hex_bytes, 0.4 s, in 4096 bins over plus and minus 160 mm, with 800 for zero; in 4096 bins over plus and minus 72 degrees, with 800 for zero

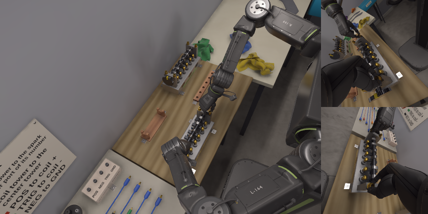R 136 949 586, 19 98 10, -87 21 -45, 2, tips 13 28 104, 13 48 105, 6 38 52, -8 34 48, -18 34 43. L 5 949 369, -10 98 -19, -43 -21 -88, 2, tips 13 -29 105, 13 -49 105, 6 -38 53, -8 -35 47, -18 -35 43. Base. Camera 1108, -8 83 55, 99 10 0

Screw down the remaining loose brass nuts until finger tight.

7F27F88028028E7C2EFFF8008008008008008008008008008028107F37FC80C80280D7FD7FF80471DC2FFFF800800800800800800800800800800800800800800800800800800
